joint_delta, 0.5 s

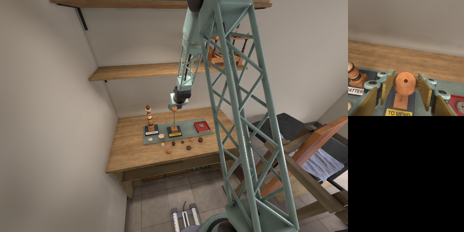R joints 0 38 119 -1 -17 1, 904 -3 333, 64 0 -77, 0 -100 0, 56. Torso joints 334. Base. Camera 64 191 934, 76 -17 -63, -22 -98 0

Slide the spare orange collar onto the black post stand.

R500554505503440497494
